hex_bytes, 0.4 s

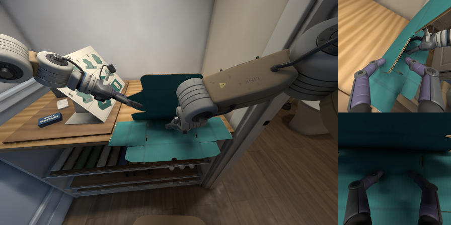R 49 395 360, -4 81 58, 100 0 7, 55, tips 0 -36 146, 0 36 147. L -130 259 360, 70 65 30, 56 -24 -79, 44, tips 0 31 146, 0 -29 146. Base. Head 1 40. Camera 414, 0 65 76, 100 0 0

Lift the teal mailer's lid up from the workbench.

8008008008008008008818008008008008017F3A0F4B59408DA812585AC18008008008007F1803800800800800800
